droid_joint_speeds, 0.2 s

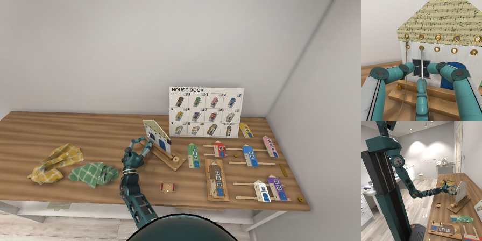R joints -41 8 71 -137 -40 -111, 569 190 110, 93 -38 -1, -33 -80 -50, 27, tips 0 -24 153, 18 10 153, -18 10 153. Torso joints 680. Base. Camera 110 2 755, 69 2 -72, 2 -100 0

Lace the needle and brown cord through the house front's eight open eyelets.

[0.01, 0.00, 0.01, 0.00, 0.02, 0.00, 0.93, 0.000, 0.023, -0.005, -0.026, -0.016, -0.013, 0.024, -0.014, -0.013, 0.000, 0.000, 0.000, 0.00]
